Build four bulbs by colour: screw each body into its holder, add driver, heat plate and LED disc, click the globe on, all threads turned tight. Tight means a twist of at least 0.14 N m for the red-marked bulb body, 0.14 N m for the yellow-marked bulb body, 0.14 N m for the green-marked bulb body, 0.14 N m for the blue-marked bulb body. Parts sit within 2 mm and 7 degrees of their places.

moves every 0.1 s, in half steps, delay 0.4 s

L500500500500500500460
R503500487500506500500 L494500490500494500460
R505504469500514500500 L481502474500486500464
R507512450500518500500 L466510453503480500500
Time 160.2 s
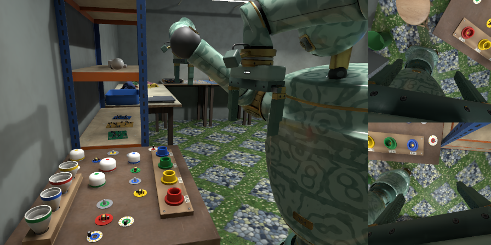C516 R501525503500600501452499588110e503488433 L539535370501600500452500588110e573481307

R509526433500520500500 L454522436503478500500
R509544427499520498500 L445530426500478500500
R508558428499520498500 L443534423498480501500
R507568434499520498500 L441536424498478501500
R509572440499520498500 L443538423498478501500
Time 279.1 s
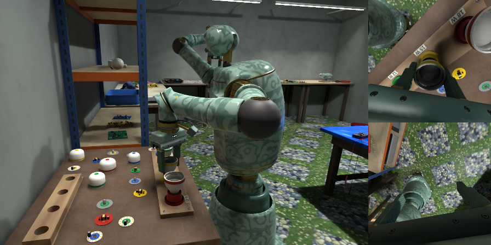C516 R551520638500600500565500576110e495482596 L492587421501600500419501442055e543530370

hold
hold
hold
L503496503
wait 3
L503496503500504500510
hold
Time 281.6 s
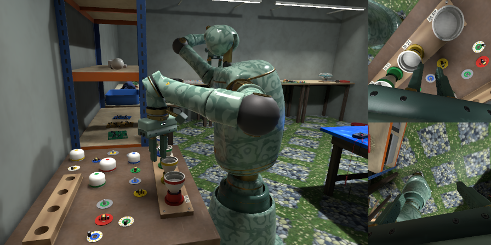C516 R551520639500600500565500576110e496482596 L481575409501600500433501426026e541528371

L452518443498464501500
L451522445498462501500
L451526445498462501500e468496509
L452528446498464501500
L456528451498464501500
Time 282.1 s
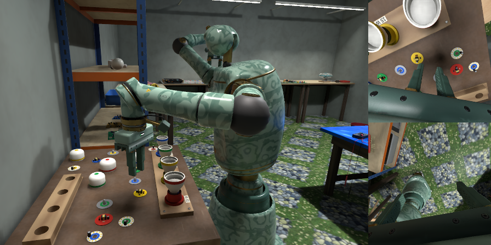C516 R551520639500600500565500576110e496482596 L468580394502600500463501407026e536528372

L464530457498464501500
L472528466498464501500
L481526477498464501500
L487520488498472501500
L495508494498486501500
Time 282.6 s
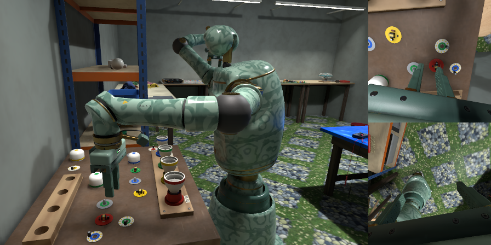C516 R551520639500600500565500576110e496482596 L455587380502600500497500400026e526528375

hold
L501498502
hold
L500506500501498502500
L500518500501492502500
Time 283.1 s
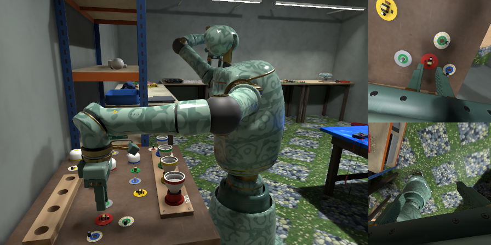C516 R551520639500600500565500576110e496482596 L452592377502600499518499402026e523529376

L502528499500492500500
L501532502500496500500
L501528502
L500522500
L500514500
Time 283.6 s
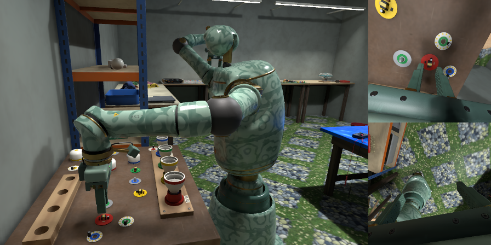C516 R551520638500600500565500576110e496482596 L452595377501600500522500402026e523530376

hold
hold
L502498499500500500482
hold
hold
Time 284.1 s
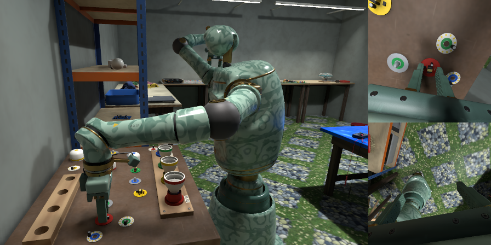C516 R551520638500600500565500576110e496482596 L452601377501600500522500402026e523532377

hold
L501496502
L508476504
L519454507
L543440516500508500500
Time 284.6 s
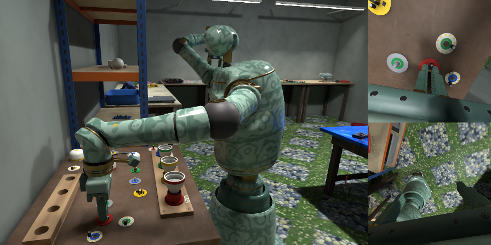C516 R551520639500600500565500576110e496482596 L452600377501600500522500402009e523532376

L563434525500516500500
L577434529500518500500
L588438533502518499500
L593446536502520499500
L593454536502520499500
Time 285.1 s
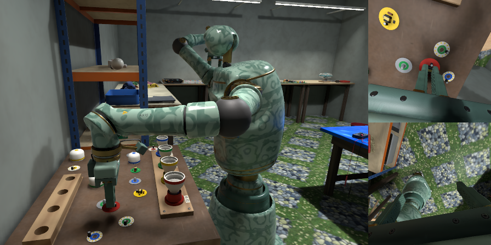C516 R551520639500600500565500576110e496482596 L461588380501600499516499401009e532529373

L595462535500520497500
L592472535500520497500
L575488531500518497500
L555502522502518496500
L530506511503512497500
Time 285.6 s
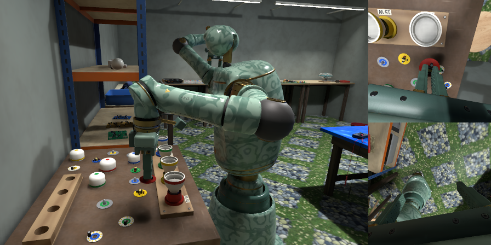C516 R551520638500600500565500576110e496482596 L485574389500600499498499400009e554531369

L511504504502504499500
hold
hold
hold
hold
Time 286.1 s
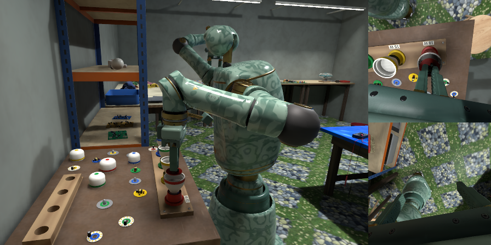C516 R551520638500600500565500576110e496482596 L497574394501600500486500401009e563533370

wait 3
L502510499
L502520499
Re500498500 L502522499e504510502
L500522500
L500522500
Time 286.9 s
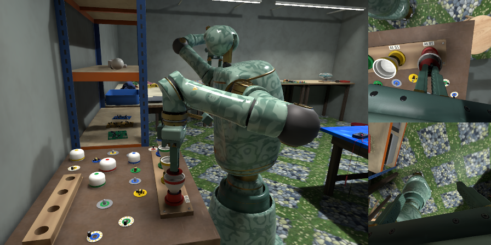C516 R551520639500600500565500576110e496482596 L497574394501600500486500401009e563533370

L502522499
L500516500
L500512500
hold
hold
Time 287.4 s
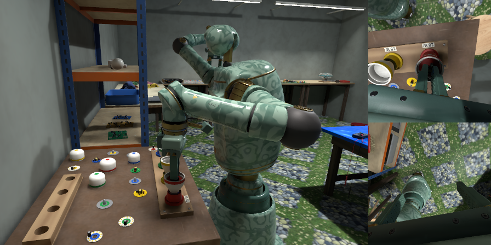C516 R551520639500600500565500576110e496482596 L497581394501600500486500401009e564534370

hold
L502504499500500500506
hold
hold
L501498502
L501486502
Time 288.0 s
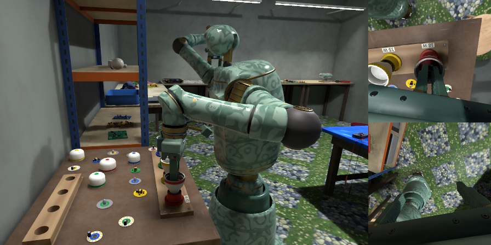C516 R551520639500600500565500576110e495482596 L497582394501600500486500401010e565534370

L500466500
L491460505
L473470515
L452488524500500500511
L435504531500498500500
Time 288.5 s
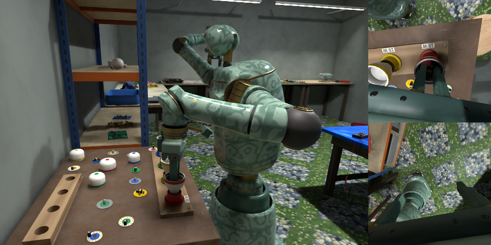C516 R551520638500600500565500576110e496482596 L497579394501600500486500401015e564534370

L429518536
L427530538
L433540533
L444550529
L460552521
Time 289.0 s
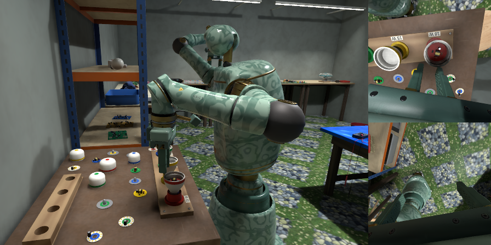C516 R551520638500600500565500576110e496482596 L486577400501600500487500401026e548529370

L476544512
L488530505
L496514501
hold
hold
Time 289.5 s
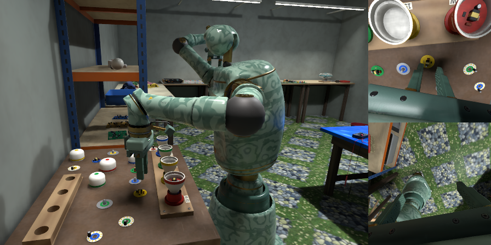C516 R551520639500600500565500576110e496482596 L471589407502600500487500401026e533529373

L501510502500490500500
L501524502500482500500e496498501
L500532500500486500500
L500530500
L503524500
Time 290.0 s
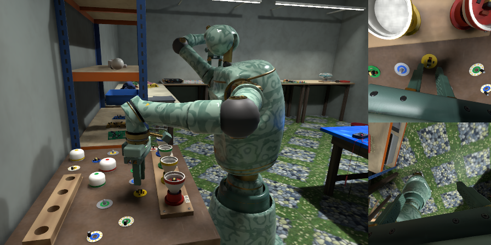C516 R551520639500600500565500576110e496482596 L470592408501600500488500401026e532530373

L502516499
L500508500
hold
hold
L502498499500500500482
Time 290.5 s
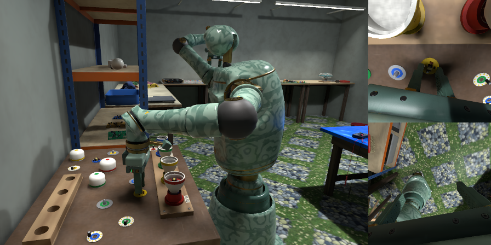C516 R551520639500600500565500576110e496482596 L470600408501600500496500400026e531531373

hold
hold
hold
L501500502
hold
hold
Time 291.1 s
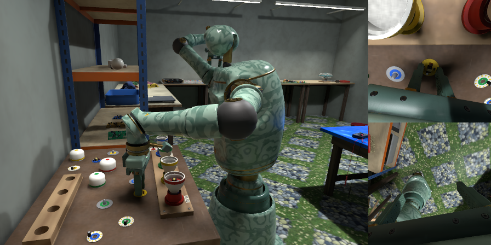C516 R551520639500600500565500576110e496482596 L470600408501600500496500400026e531531373

hold
L500498500
L500486500
L501470502500498500500
L505454503500484500500
L508442504500470500500
L515436508500464500500
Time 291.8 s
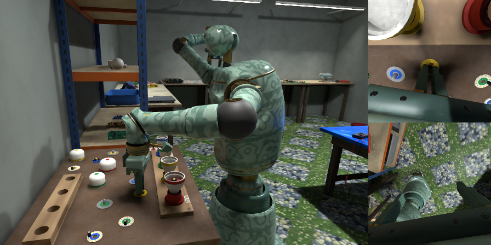C516 R551520638500600500565500576110e496482596 L470599408501600500496500400009e531531373

L523432512500464500500
L531434518500464500500
L541440523500462500500
L549450530502462499500
L554462533500464497500
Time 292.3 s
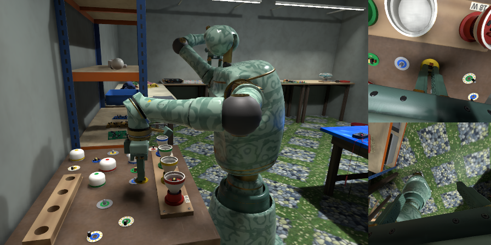C516 R551520639500600500565500576110e496482596 L473584410501600500521500402009e535527372

L554478533500464497500
L550492528500464500500
L539506522500464500500
L527514517500466497500
L513510510500478497500
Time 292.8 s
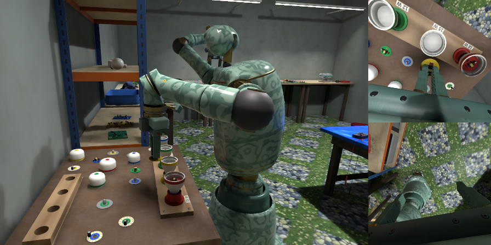C516 R551520639500600500565500576110e496482596 L486572417500600500554499416009e540525371

hold
hold
L502500499
L502502499
L501510502
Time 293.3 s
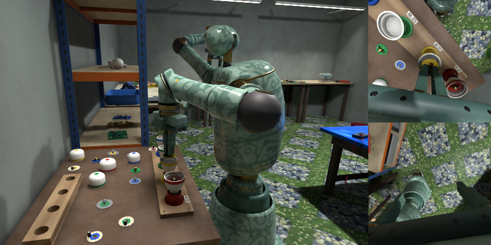C516 R551520639500600500565500576110e496482596 L492574421501600499572499431009e543526371

L501518502
L501522502
L502522499
L502522499
L500520500
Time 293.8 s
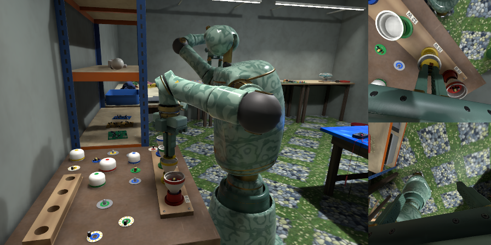C516 R551520639500600500565500576110e496482596 L492576421501600499572499430009e543526371

L501518502
L500512500
L502506499
hold
hold
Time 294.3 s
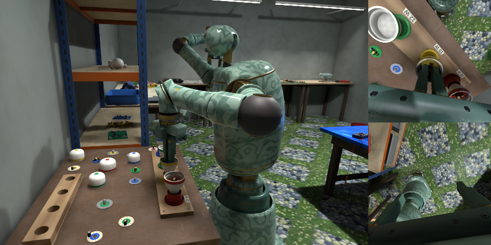C516 R551520639500600500565500576110e496482596 L492582421501600499572499430009e543528371

L500502500500500500506
hold
L502498499
L503476500
L500458503500498500500
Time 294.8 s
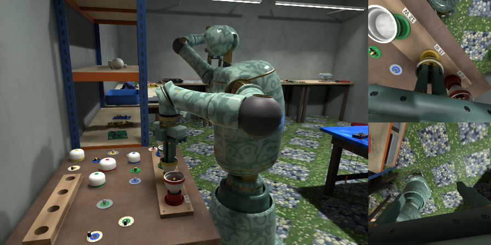C516 R551520639500600500565500576110e496482596 L492582421501600500572499430015e543528371

L482464513500484500500e475478505
L465480524500470500511e454470510
L450494537500464500500e432464518
L436502546500464500500e419470529
L429510549500464500500e415474535
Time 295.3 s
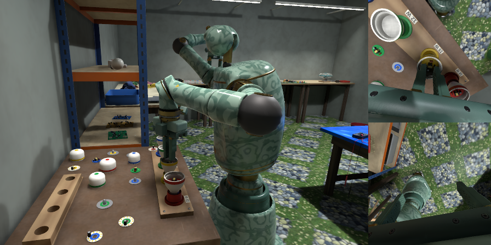C516 R551520638500600500565500576110e496482596 L490576422501600500575499434015e541526371

L429518552501464502500
L432526549501462502500
L435534547501462502500
L442542543500464503500
L453546534500464503500
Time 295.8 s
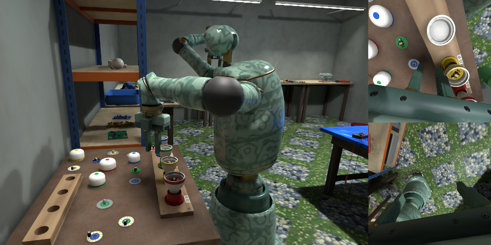C516 R551520639500600500565500576110e496482596 L472579435501600499594498466026e520518379

L468544524501464502500
L482536513501466502500
L492520506501478502500
L498506501
hold
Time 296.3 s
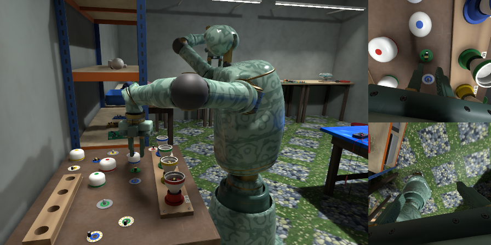C516 R551520639500600500565500576110e496482596 L459590445501600499600499500026e504519390

hold
L502512499500496500500
L502524499500490500500
L502530499
L503532500
L501526502
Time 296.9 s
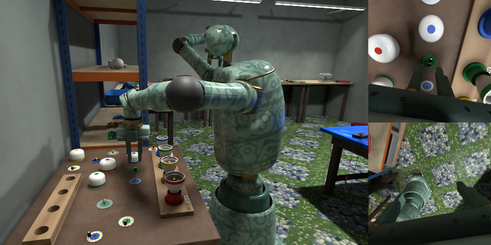C516 R551520639500600500565500576110e496482596 L458593445501600500600499508026e503521391

L500518500
hold
L502502499
L502500499500500500482
hold
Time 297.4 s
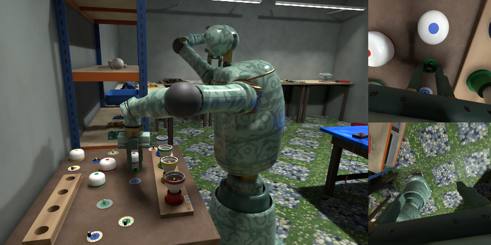C516 R551520639500600500565500576110e496482596 L459600445501600500599499511026e502525391

hold
hold
L501494502
L503476500
L508452501
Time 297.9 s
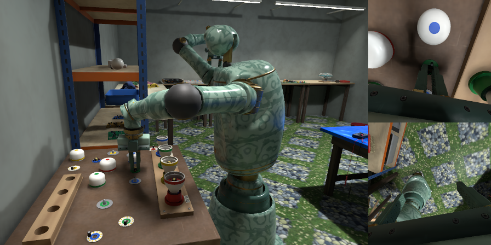C516 R551520639500600500565500576110e496482596 L459601445501600500599499511009e502525391

L521430503
L537416503
L555414506
Re499500498 L572422508e540452482
L582440507
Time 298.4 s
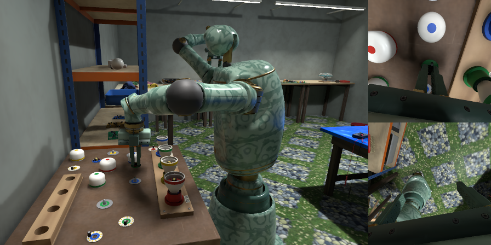C516 R551520639500600500565500576110e496482596 L461591445501600500599499511009e504520390

L586458509
L572484508
L552504506
L529508504
hold
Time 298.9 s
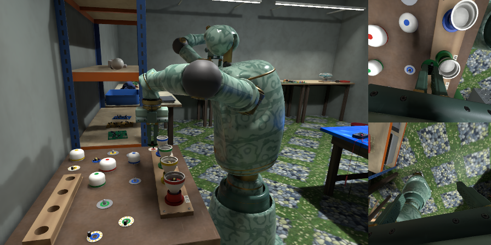C516 R551520639500600500565500576110e496482596 L479573447500600500599500511009e515510384

hold
hold
L502510499
L502520499
L502522499
L500522500
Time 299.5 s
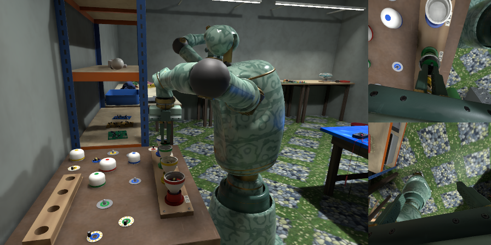C516 R551520639500600500565500576110e496482596 L486574448501600500599499511009e517510383

L501522502
L503520500
L502516499
L500512500
L500506500
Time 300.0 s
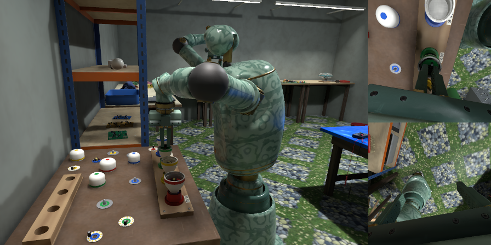C516 R551520639500600500565500576110e496482596 L486579448501600500599499511009e516513383

hold
hold
L500502500500500500504
hold
L500488500
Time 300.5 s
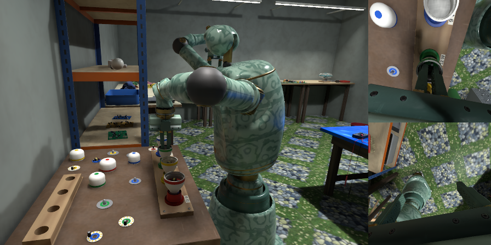C516 R551520639500600500565500576110e496482596 L486582448501600500599499511009e515515383

L502464499
L488460502500506500500
L465474508500518500500
L439490515500526500513
L419500519500528500500
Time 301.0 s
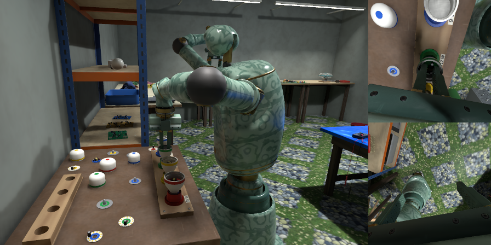C516 R551520639500600500565500576110e496482596 L486579448501600500599499511013e516513383

L406506522498530501500
L404508523500530503500
L403512524501528502500e446512548
L402514523501528502500
L402516523500530503500
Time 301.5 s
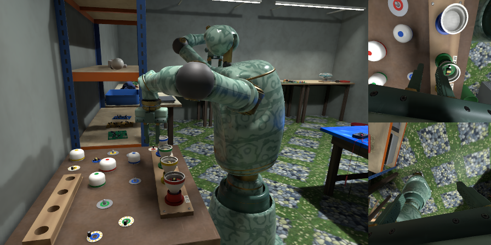C516 R551520639500600500565500576110e496482596 L469577452502600499599498489026e505512390

L402516523500530503500
L403520521500528503500
L403524521500528503500
L407528520500530503500
L415532520500530503500
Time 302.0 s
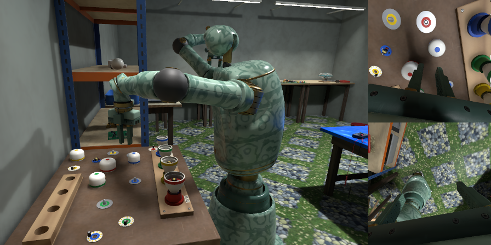C516 R551520639500600500565500576110e496482596 L440581459502600500591498459026e491518406

L428534516500530503500
L448532513500528503500
L471524506500522503500
L488512502
hold
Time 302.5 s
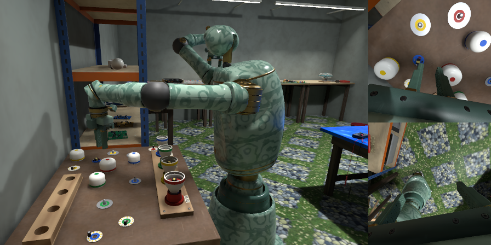C516 R551520639500600500565500576110e496482596 L419589464502600500578498438026e480529427

hold
L500510500498490501500
L499522498500482500500
L500528500500488500500
L500526500
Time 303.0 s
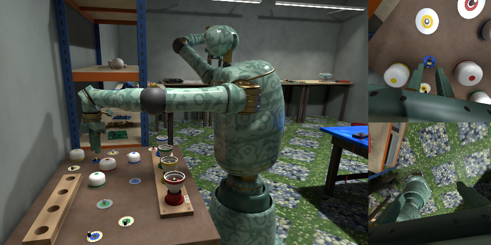C516 R551520639500600500565500576110e496482596 L415592464501600500572499431026e479532432

L500522500e503506503
L502516499
hold
L502502499
L500498500500500500482
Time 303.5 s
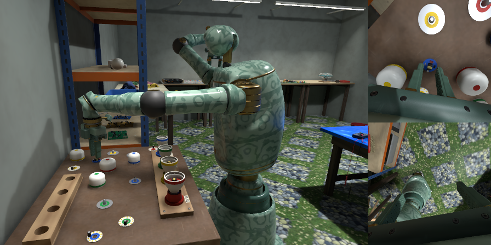C516 R551520639500600500565500576110e496482596 L415599464501600499577498437026e479535433

hold
hold
hold
L503496500
L508484501
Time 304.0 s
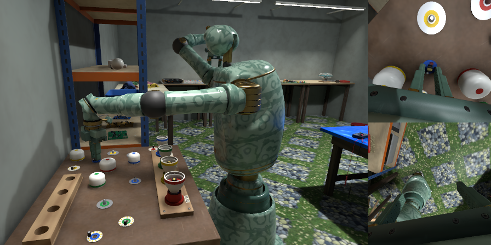C516 R551520639500600500565500576110e496482596 L415600464501600499577499437009e479535433

L517468501501496502500
L535456504501484502500
L553454507500472500500
L569456510499466498500
L577458514500464497500e523448452
L583462514502464499500
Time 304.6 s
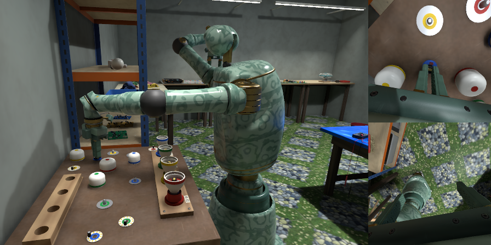C516 R551520639500600500565500576110e496482596 L419594465500600500581500441009e480531427

L587464513502464499500
L587468513500464497500
L587470513500464497500
L588472515500464497500
L588472515500464497500
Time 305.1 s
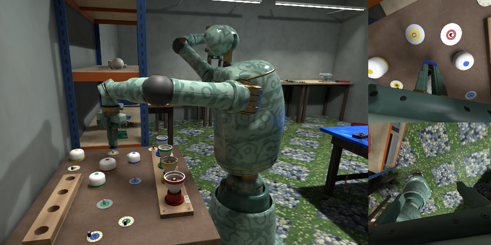C516 R551520639500600500565500576110e496482596 L436584468500600500594500466009e486518414

L588476515502464499500
L587478513500464500500
L581482513499464498500
L574486513500464497500
L562492511500464497500
